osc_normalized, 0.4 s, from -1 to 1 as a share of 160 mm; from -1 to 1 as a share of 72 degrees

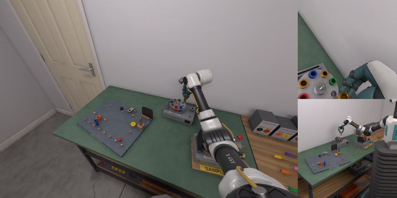R 566 -509 1048, 0 1 -100, 95 -32 0, 14, tips 15 30 124, 24 59 125, 6 59 125, -10 43 56, -22 42 51. Base. Head -22 38. Camera 77 -37 1524, 72 -29 -62, -38 -93 0

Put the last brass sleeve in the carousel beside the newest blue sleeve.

[-0.007, -0.014, -0.197, 0.013, -0.003, 0.000, 1.00, 0.000, 0.000, 0.000, 0.000, 0.000, 0.000, 0.000, 0.000, 0.000, 0.000, 0.000, 0.000, 0.000, 0.000, 0.000, 0.000, 0.000, 0.000, 0.000, 0.000]
